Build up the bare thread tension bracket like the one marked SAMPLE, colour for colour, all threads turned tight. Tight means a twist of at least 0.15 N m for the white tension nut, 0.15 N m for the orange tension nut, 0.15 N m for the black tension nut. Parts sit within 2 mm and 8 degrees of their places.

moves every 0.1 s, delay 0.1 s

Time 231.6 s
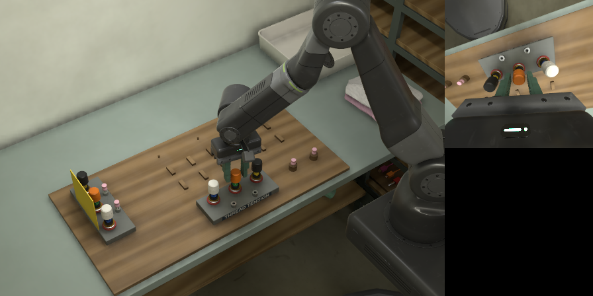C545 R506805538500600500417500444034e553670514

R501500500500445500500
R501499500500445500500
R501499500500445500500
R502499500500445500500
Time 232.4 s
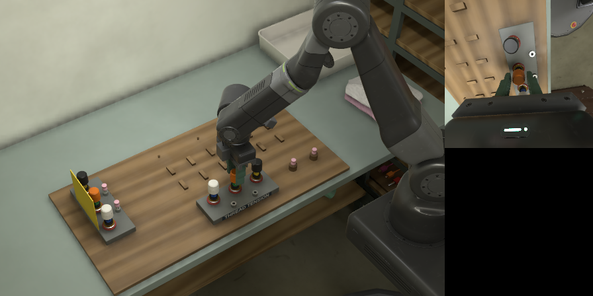C545 R506805538500600500564500423034e553670514

R501499500500445500500
R501499500500445500500
R501499500500445501500
R501499500500445501500
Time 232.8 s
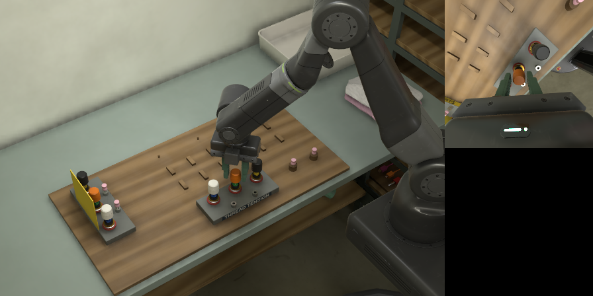C545 R506806538500600500600500496034e553670514

R502499501500445500500
R501500500500445500500
R501500500500445500500
R501499500500449500500
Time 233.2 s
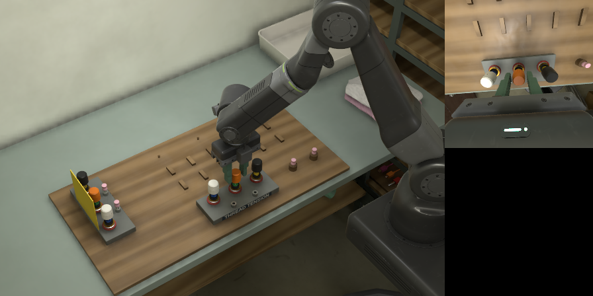C545 R506806538500600500570500572034e552670514

R501499500500468500500
R501499500
hold
R501499500500500500482
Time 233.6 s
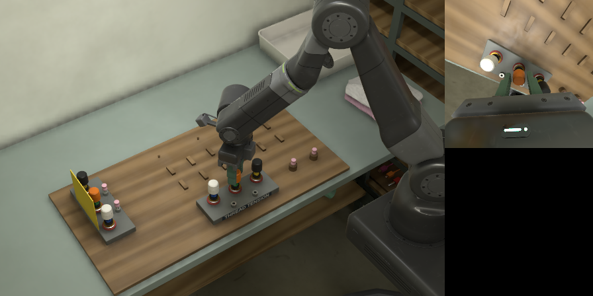C545 R506805538500600500537500593034e552670514

hold
hold
hold
hold
hold
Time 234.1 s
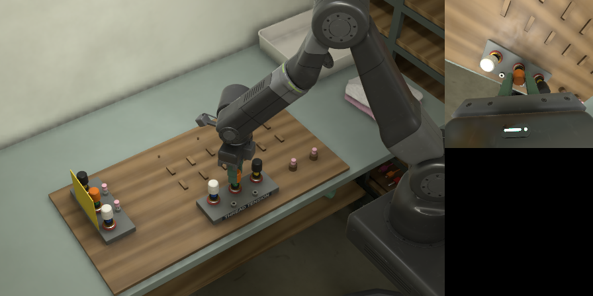C545 R506805538500600500537500593025e552670514

R502499500500504501500
R502499500500523501500
R502499500500544500500
R501499500500554500500
